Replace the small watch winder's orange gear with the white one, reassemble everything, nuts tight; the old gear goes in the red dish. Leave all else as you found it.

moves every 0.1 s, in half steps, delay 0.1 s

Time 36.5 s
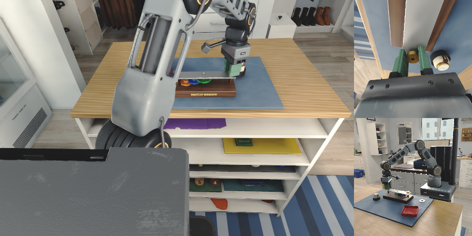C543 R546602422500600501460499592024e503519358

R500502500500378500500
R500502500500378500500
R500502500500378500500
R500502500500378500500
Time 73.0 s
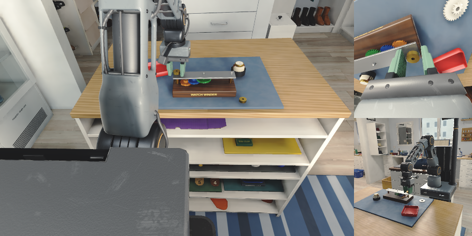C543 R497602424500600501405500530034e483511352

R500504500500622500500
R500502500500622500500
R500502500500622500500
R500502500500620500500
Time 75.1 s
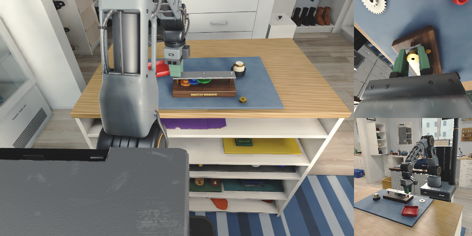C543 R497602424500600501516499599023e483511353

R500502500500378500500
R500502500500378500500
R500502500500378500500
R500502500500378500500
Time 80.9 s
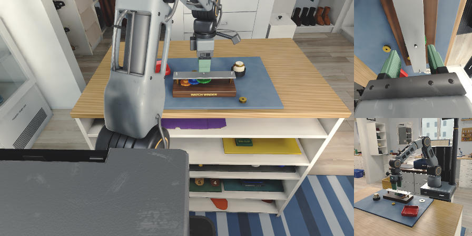C543 R521596424500600501495501400057e491513354

hold
hold
hold
hold
R500510500
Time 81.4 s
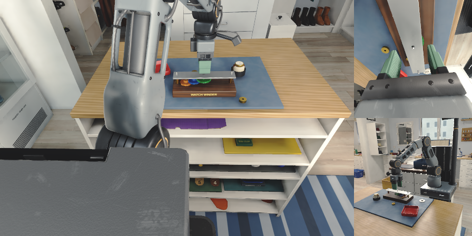C543 R521596423500600501495501400057e491512353

R502518499
R502528499
R499536498
R500532500
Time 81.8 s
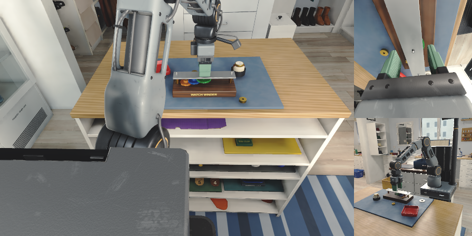C543 R522601423500600501495501400057e491513354

R500522500500500500476
R500512500
hold
hold
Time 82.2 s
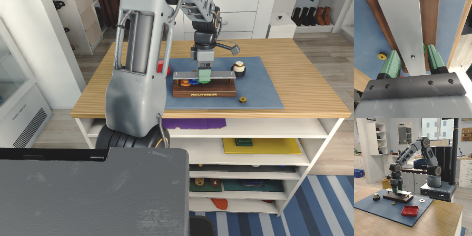C543 R521604423500600501495501400057e492514356

R500502500
hold
hold
hold
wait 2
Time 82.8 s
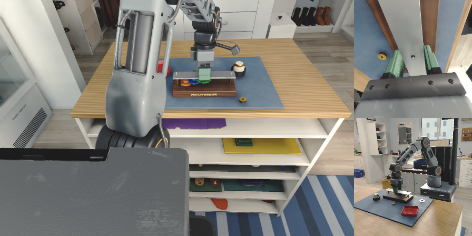C543 R521604423500600501495501400044e492514356

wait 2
R500494500
R500486500
R500478500
R501474504
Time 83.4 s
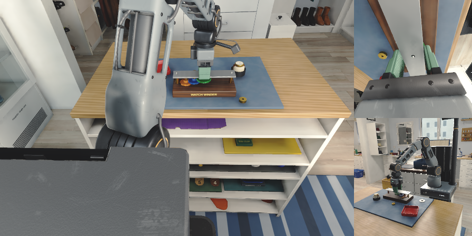C543 R521603423500600501495501400043e492513355

R500476523
R497486546
R496512573
R497534594
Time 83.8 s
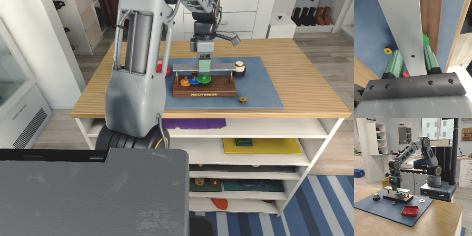C543 R521598428500600500494500400043e492514357

R498546604
R496550604
R495550602
R494550599
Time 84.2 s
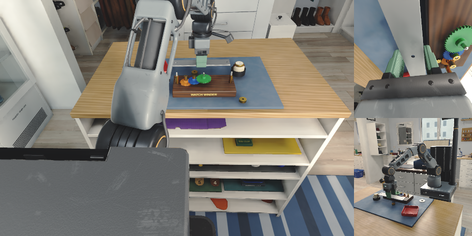C543 R521606448500600500495500400043e495528374

R496550582
R499548558
R500538531
R501526510
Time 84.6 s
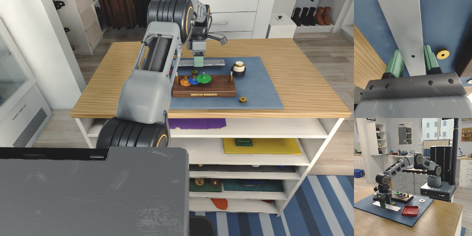C543 R520616466500600500495500400043e497546387

R500514500
R500506500
R500504500
hold
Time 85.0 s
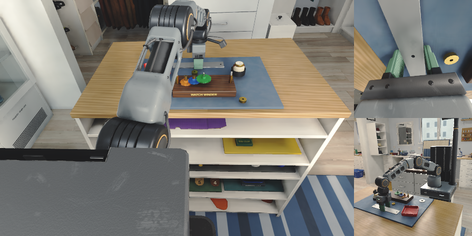C543 R520619467500600501495501400043e497549388

R500504500500500500512
hold
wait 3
R500504500
hold
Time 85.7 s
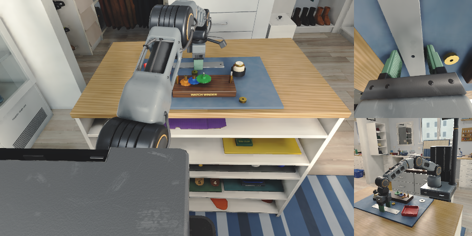C543 R520619467500600501495501400055e497549388

R500498500
R499490496500500500497
R494472483
R489458464500500500491
R480456439
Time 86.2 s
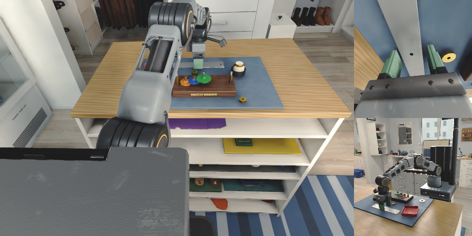C543 R519616466500600501495501400055e496546387

R474462422500500500490
R470468415
R469470413500500500494
R469472413
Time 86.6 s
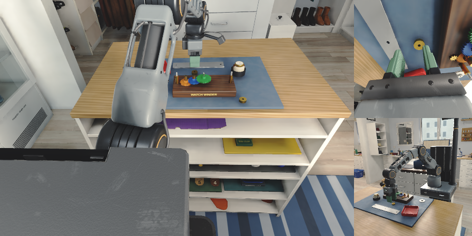C543 R514608451500600501495501400040e492528375

R469474413498500501494
R472476416
R474480422
R481494443
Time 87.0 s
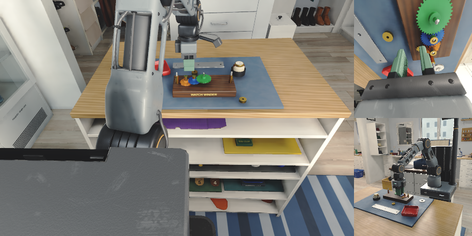C543 R508602432500600501494501400028e488515359

R490506468
R497510488
R499506496
hold
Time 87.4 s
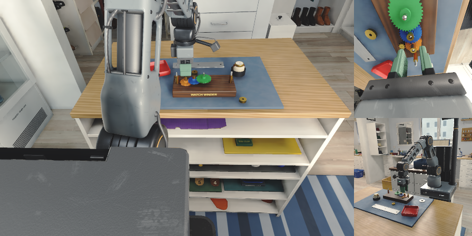C543 R505601424500600501494501400028e485511353

R500502500
R500504500
R500514500
R500526500
R500532500
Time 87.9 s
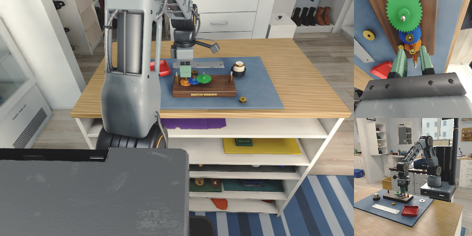C543 R505603424500600500495500400028e486511353

R500528500500500500472
R500518500
hold
hold
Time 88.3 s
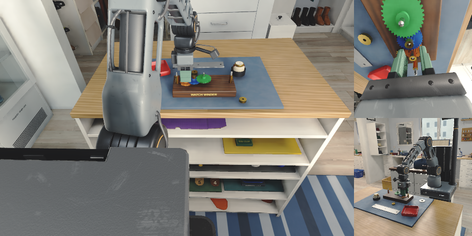C543 R505608424500600500494500400026e486513356

R500502500
hold
hold
hold
R500482500
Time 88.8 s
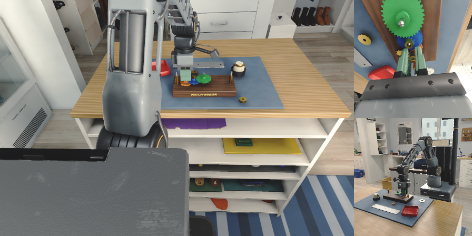C543 R505607424500600500494500400012e486513356

R501464498
R504468483
R507488465
R512510443
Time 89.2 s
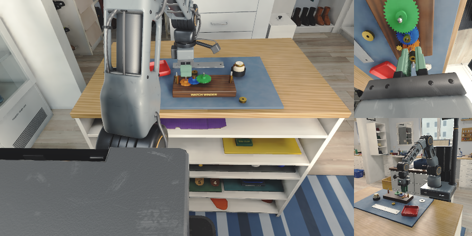C543 R505602421500600500495500400012e486511352

R516528426
R518542417
R515550422500500500500
R510552444
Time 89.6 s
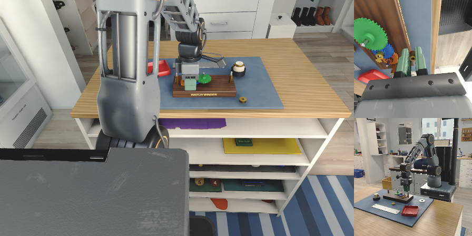C543 R509608406500600501494501400012e485508344

R506550467
R503540487
R501528496
R500516500
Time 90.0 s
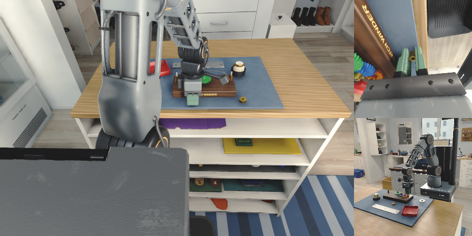C543 R510617399500600501494501400012e487508345

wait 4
R500502500500500500513
hold
hold
hold
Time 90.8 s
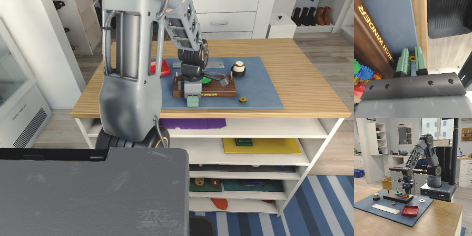C543 R510618399500600501494501400014e487509346

hold
hold
R500496500
R500484500
R503468512
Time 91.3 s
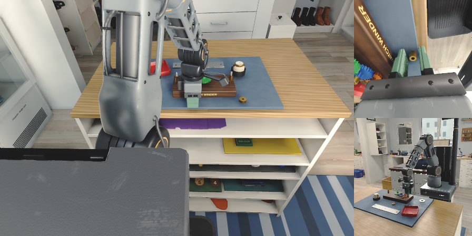C543 R510618399500600501494501400025e487508345

R504452530
R505446552
R507448568
R510456578
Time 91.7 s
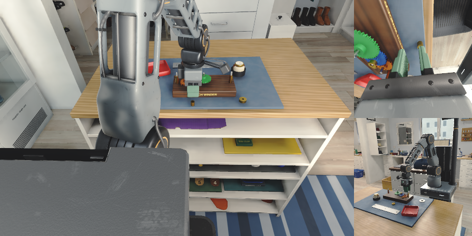C543 R511608405500600501494501400025e486508343

R510464578
R508478562
R504496540
R501506520
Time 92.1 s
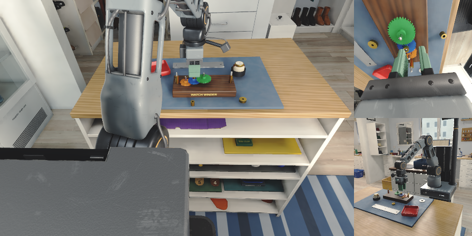C543 R513600421500600500495500400025e488511351

R500506508
hold
hold
hold
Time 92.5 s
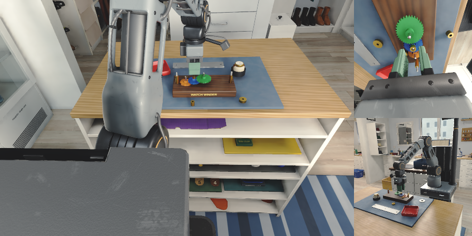C543 R513600423500600500495500400025e488512353

R500514500
R500526500
R500532500
R499530498500500500474
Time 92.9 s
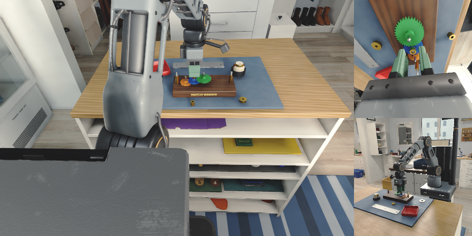C543 R513603423500600501495501400025e488512354

R499520498
hold
hold
hold
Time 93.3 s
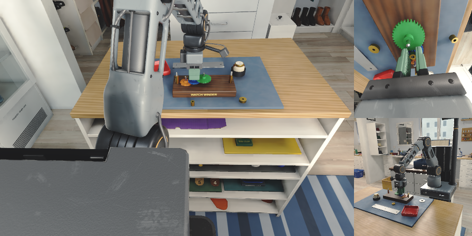C543 R513606423500600501494501400013e489513356

hold
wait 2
R500490500
R501476498
R506466482
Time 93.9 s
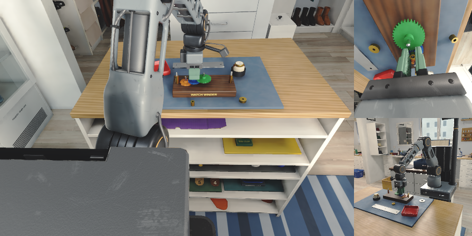C543 R513606423500600500495500400012e489513355

R513470462
R520494435
R526522415
R525548413
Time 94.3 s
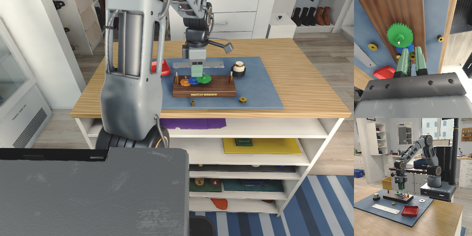C543 R515600415500600501495501400012e488509348

R522562426
R514568451
R508564473
R502548491
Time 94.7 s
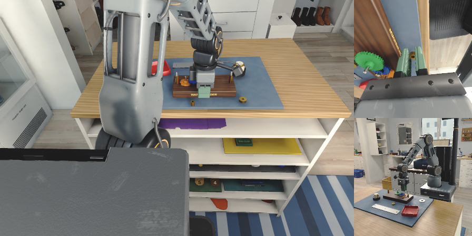C543 R520612400500600501494501400012e489508344

R499530498
R500514500
hold
hold
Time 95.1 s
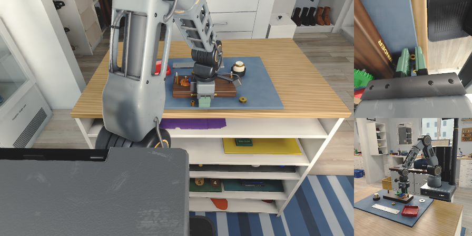C543 R520619399500600501494500400012e491510347

hold
R500502500500500500513
hold
hold
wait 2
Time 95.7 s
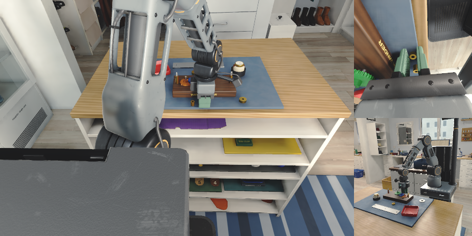C543 R520619399500600501494501400022e491510347

hold
R500498500
R500490500
R500470506
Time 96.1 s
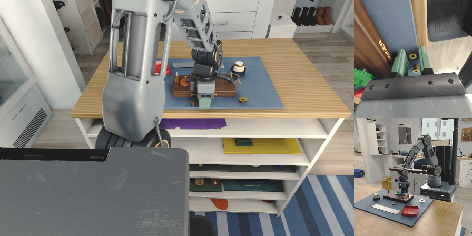C543 R520618399500600500494500400025e491510347

R501442512
R502428531
R504428557
R506444579500500500503
